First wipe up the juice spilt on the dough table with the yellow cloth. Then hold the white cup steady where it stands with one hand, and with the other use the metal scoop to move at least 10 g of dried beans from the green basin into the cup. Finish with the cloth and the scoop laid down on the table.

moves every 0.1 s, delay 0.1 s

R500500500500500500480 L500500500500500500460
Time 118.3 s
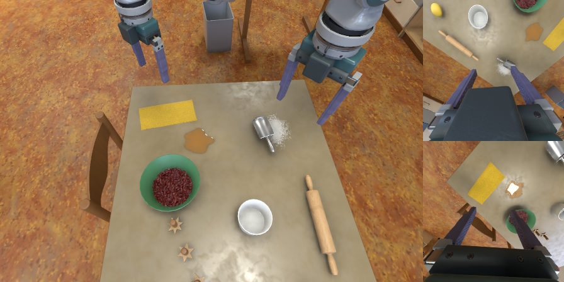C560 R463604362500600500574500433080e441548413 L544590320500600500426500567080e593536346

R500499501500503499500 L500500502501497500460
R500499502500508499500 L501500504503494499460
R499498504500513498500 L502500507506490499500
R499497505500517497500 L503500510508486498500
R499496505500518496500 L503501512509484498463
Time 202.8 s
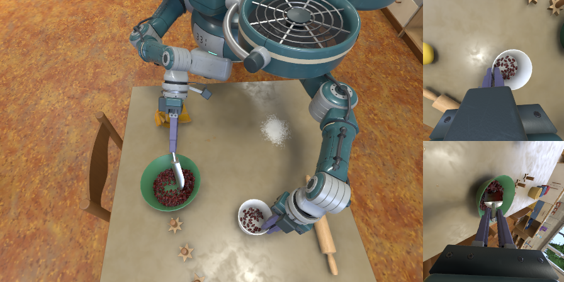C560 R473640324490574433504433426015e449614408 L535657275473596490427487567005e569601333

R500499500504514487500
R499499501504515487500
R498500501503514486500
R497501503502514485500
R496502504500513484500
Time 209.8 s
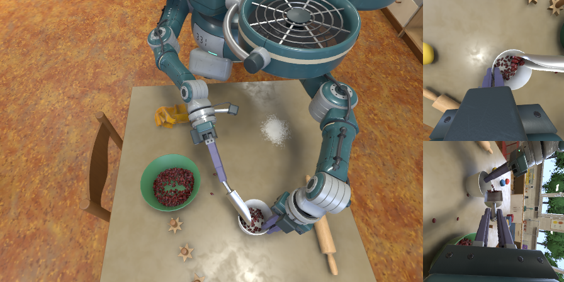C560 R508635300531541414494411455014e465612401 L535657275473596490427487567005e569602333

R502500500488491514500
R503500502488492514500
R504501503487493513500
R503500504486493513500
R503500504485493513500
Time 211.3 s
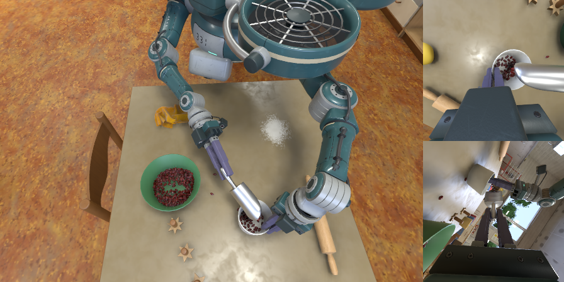C560 R510637302540515409548412506014e461626406 L535657275473596490427487567005e569602333

R498498496513506489500
R497498496514506487500
R497499496515506487500
R497499496515506487500
R498499496514507488500
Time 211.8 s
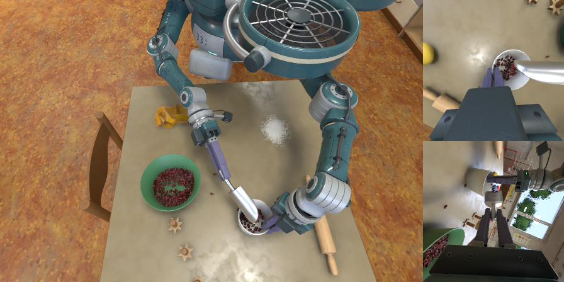C560 R509636301536528411528406482014e462620404 L535657275473596490427487567005e569602333

R497499497514507487500
R497499498513507487500
R497500499512508487500
R498499500510509487500
R499499501508509488500
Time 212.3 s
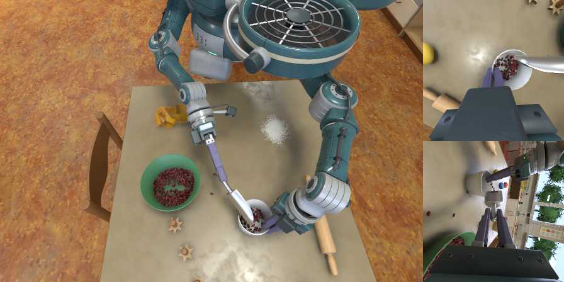C560 R508636300532539414502409459014e464615402 L535657275473596490427487567005e569602333

R499500501506507490500
hold
R500500500501501498500
hold
hold
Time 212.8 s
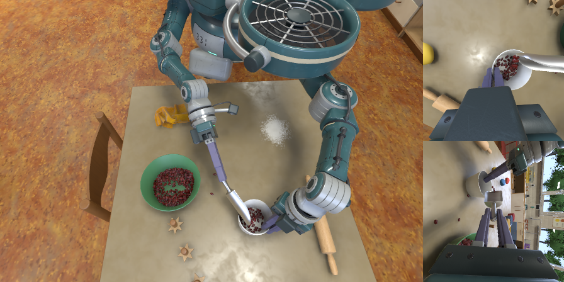C560 R507636300530542414488413453014e466616401 L535657275473596490427487567005e569602333

hold
hold
hold
R499498505502498497500
R498497511505497493500
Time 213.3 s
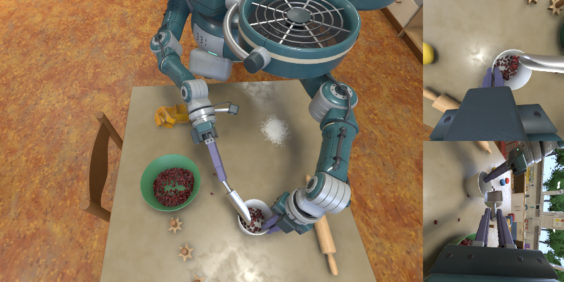C560 R508636300531542414488413453014e466616401 L535657275473596490427487567005e569602333

R496501517507495488500
R497507522509494485500
R497511524510493483500
R498512525511492483500
R498512524512492484500
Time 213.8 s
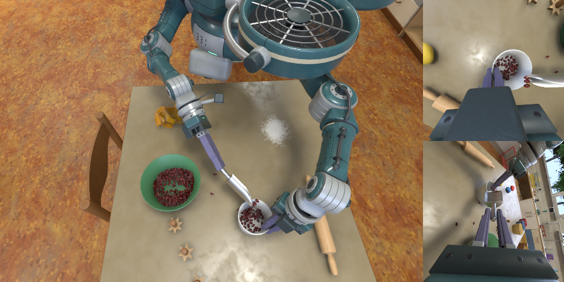C560 R506638310548543424473424440014e457619406 L535657275473596490427487567005e569602333

R499511524512492485500
R499512524513493485500
R500512524513493485500
R500512524514492486500
R501511524514492487500
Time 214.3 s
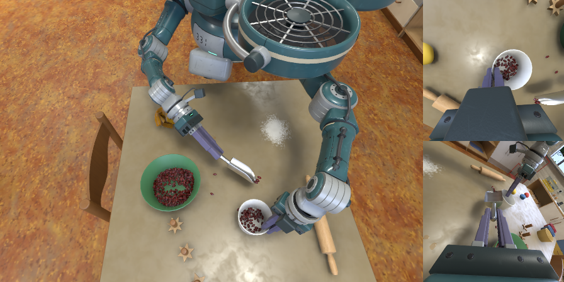C560 R506644322569541440464448423014e452626411 L535657275473596490427487567005e569602333

R501511523514492487500
R501512523515492488500
R502512524516492489500
R503512524516492489500
R503512523516492490500
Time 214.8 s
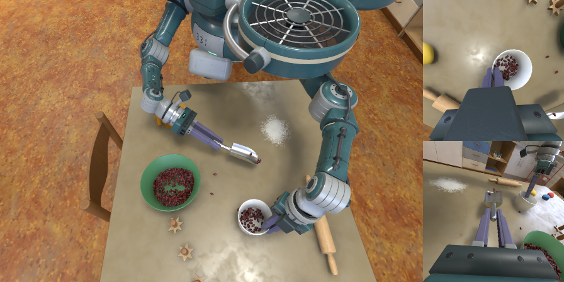C560 R507650334584537461467477408014e452630413 L535657275473596490427487567005e569602333

R503514522515492491500
R502520517512494493500
R501525511508496496500
R501524505504498498500
R501517501
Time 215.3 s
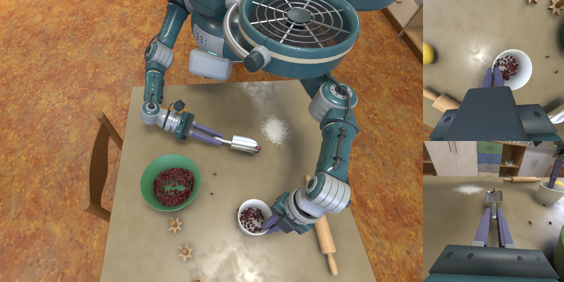C560 R509659343592531477476500403014e456632412 L535657275473596490427487567005e569602333

R500509500
hold
hold
hold
R500500499
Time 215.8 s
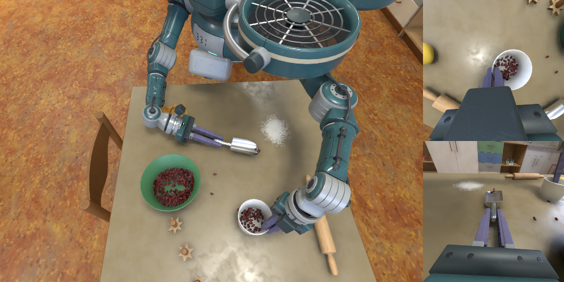C560 R509662343592531477476500403014e458632411 L535657275473596490427487567005e569602333

hold
hold
hold
hold
hold
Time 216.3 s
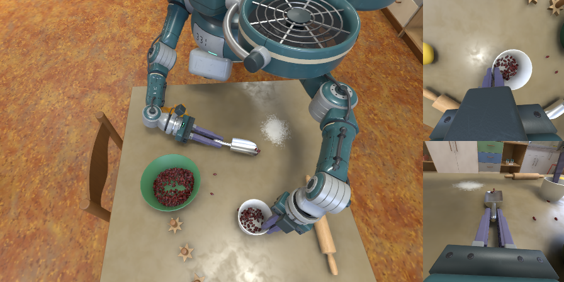C560 R509662343592531477476500403014e458632411 L535657275473596490427487567005e569602333

hold
hold
hold
hold
hold
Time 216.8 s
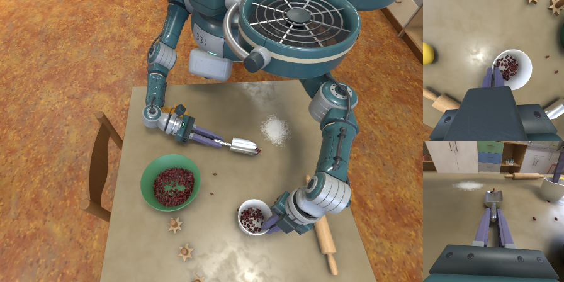C560 R509662343592531477476500403014e458632411 L535657275473596490427487567005e569602333

hold
hold
hold
hold
hold
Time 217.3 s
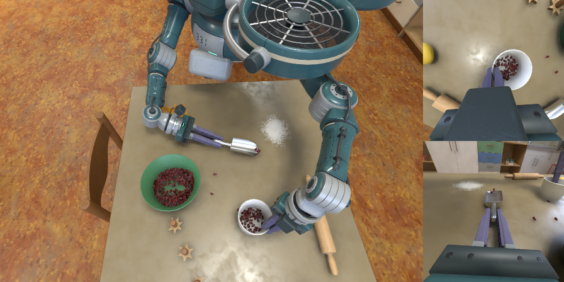C560 R509662343592531477476500403014e458632411 L535657275473596490427487567005e569602333

hold
hold
hold
hold
hold
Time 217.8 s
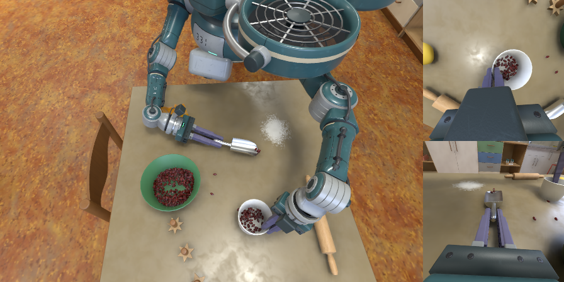C560 R509662343592531477476500403014e458632411 L535657275473596490427487567005e569602333

hold
hold
hold
hold
hold
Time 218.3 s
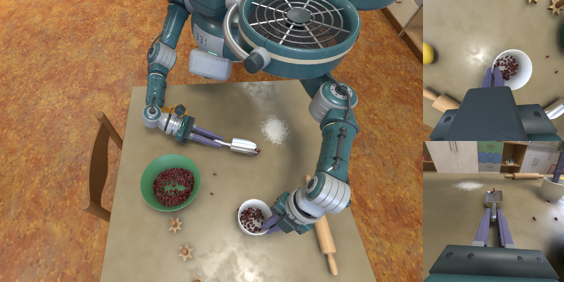C560 R509662343592531477476500403014e458632411 L535657275473596490427487567005e569602333

hold
hold
hold
hold
hold
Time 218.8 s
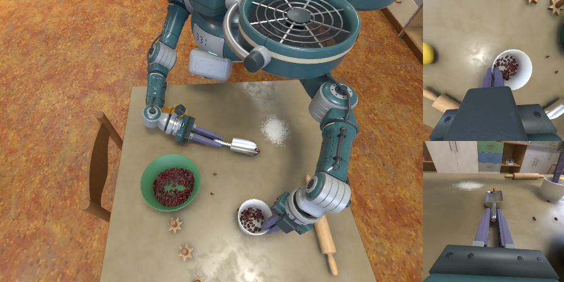C560 R509662343592531477476500403014e458632411 L535657275473596490427487567005e569602333

hold
hold
hold
hold
hold
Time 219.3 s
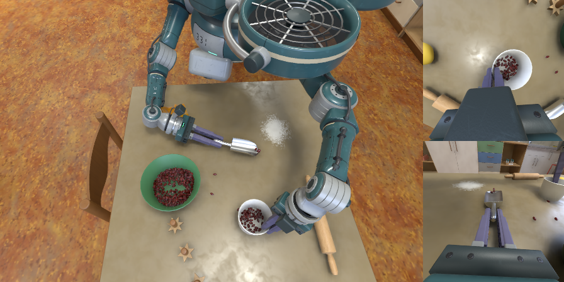C560 R509662343592531477476500403014e458632411 L535657275473596490427487567005e569602333

hold
hold
hold
hold
hold
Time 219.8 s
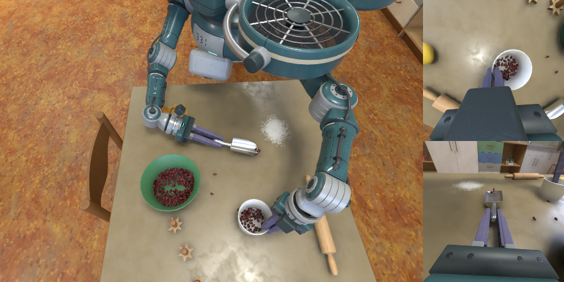C560 R509662343592531477476500403014e458632411 L535657275473596490427487567005e569602333

hold
hold
hold
hold
hold
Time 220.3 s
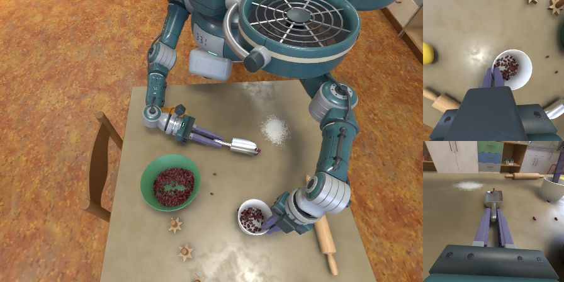C560 R509662343592531477476500403014e458632411 L535657275473596490427487567005e569602333

hold
hold
hold
hold
hold
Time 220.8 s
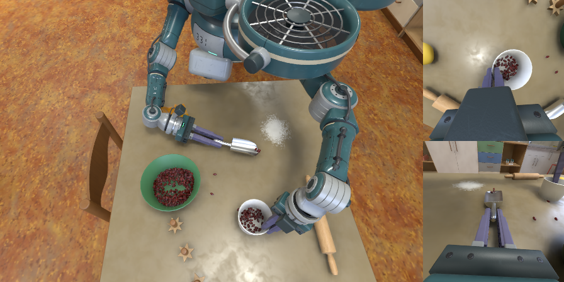C560 R509662343592531477476500403014e458632411 L535657275473596490427487567005e569602333

hold
hold
hold
hold
R500500500500500500522 L500500500500500500524
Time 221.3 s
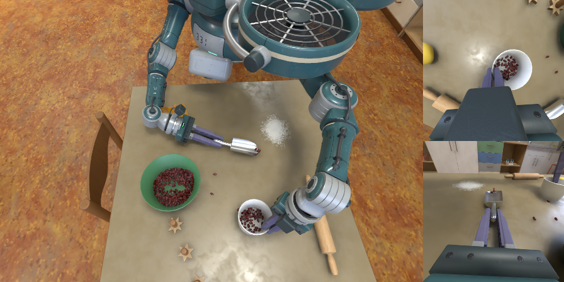C560 R509662343592531477476500403014e458632411 L535657275473596490427487567005e569602333

hold
hold
hold
hold
hold
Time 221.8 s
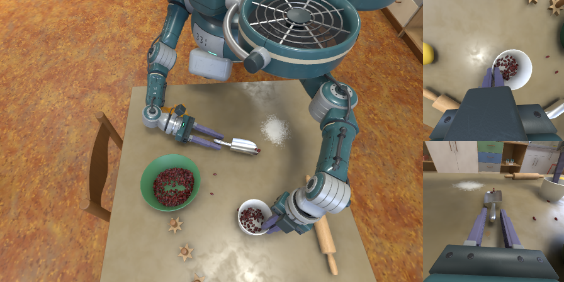C560 R509662343592531477476500403035e458632411 L535657275473596490427487567005e569602333

hold
hold
hold
hold
hold
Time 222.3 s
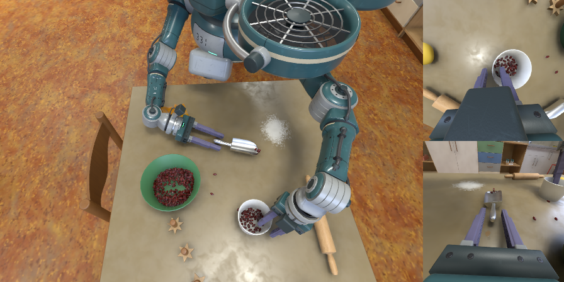C560 R509662343592531477476500403036e458632411 L535657275473596490427487567029e569602333

hold
hold
Le497506499
Le497509499
Le497510499
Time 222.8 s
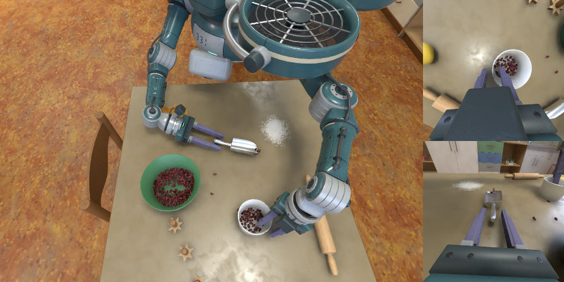C560 R509662343592531477476500403036e458632411 L535657275473596490427487567029e569602333

Le497511499
Le497511499
Le497511499
Le497512499
Le492523498
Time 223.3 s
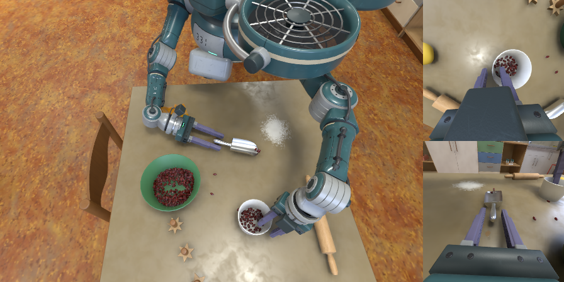C560 R509662343592531477476500403036e458632411 L535657275473596490427487567029e569602333

R499498500 L502498501e495518499
R496489501 L504487501e493516499
R492479502 L507477502
R488470503 L508466503
R486467503 L507461502
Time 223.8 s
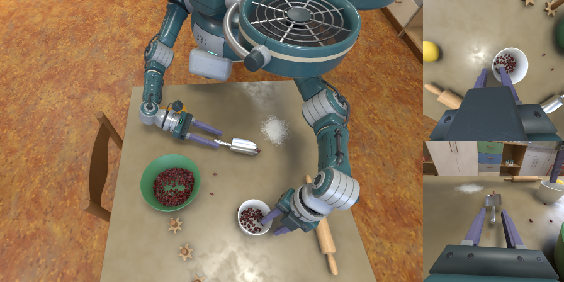C560 R507657343592531477476500403036e456631412 L537651275473596490427487567029e567608333

R486468502 L506462502
R488474502 L503468502
R493485502 L501481501
L501493501501500500500
hold
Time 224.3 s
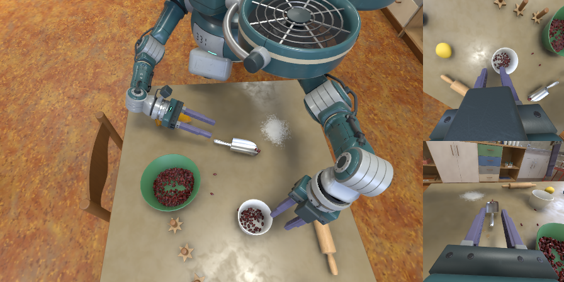C560 R501645345592531477476500403036e449628414 L539636276473596490427487567029e565600332

hold
hold
hold
hold
hold
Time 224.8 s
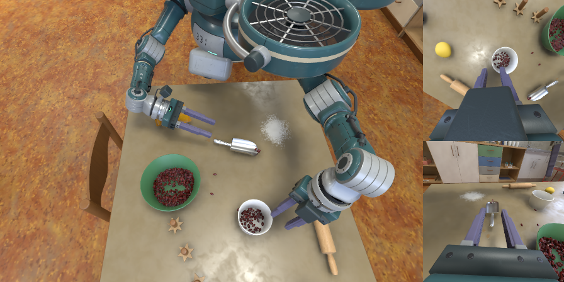C560 R501645345592531477476500403036e449628414 L539636276473596491427486567029e565599332

hold
hold
hold
hold
hold
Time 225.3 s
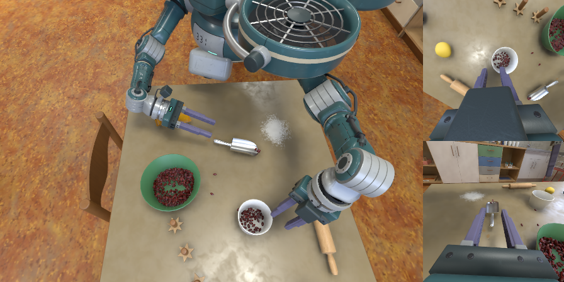C560 R501645345592531477476500403036e449628414 L539636276473596491427486567029e565599332

hold
hold
hold
hold
hold
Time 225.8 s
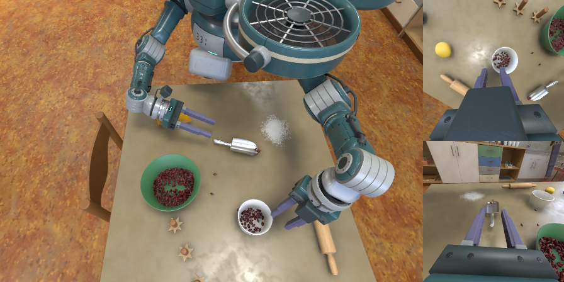C560 R501645345592531477476500403036e449628414 L539636276473596491427486567029e565599332

done
